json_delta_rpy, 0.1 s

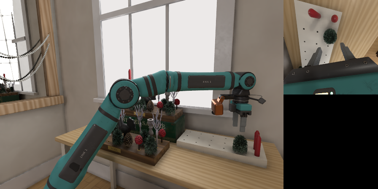R 696 -625 168, 0 0 -100, -86 -50 0, 61. Camera -162 -694 445, 78 60 -15, 61 -79 -2

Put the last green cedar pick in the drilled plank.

{"arm": {"position": {"x": 0.6, "y": -2.6, "z": -4.4}}}
